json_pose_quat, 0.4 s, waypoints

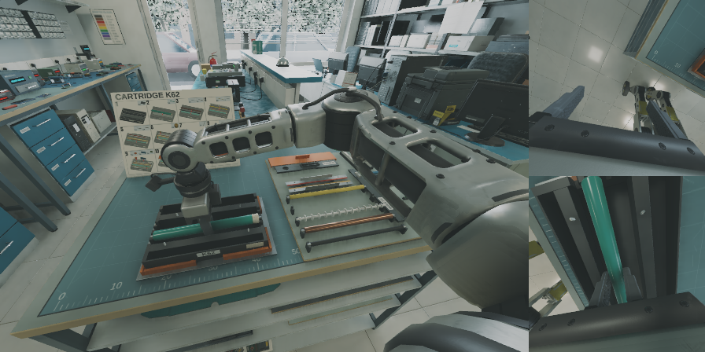R 445 -37 51, -1 -3 -100, 97 -24 0, 23. L 334 390 220, 0 0 -100, 0 -100 0, 110. Base. Head -25 37. Camera 119 -37 424, 72 -34 -60, -42 -91 0
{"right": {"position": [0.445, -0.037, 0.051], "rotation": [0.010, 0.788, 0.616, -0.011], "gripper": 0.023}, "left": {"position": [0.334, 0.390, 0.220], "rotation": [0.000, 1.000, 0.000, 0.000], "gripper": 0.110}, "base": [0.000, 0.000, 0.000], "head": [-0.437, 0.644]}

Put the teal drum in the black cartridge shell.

{"right": {"position": [0.445, -0.037, 0.043], "rotation": [0.001, 0.788, 0.616, -0.002], "gripper": 0.000}, "left": {"position": [0.333, 0.391, 0.220]}}
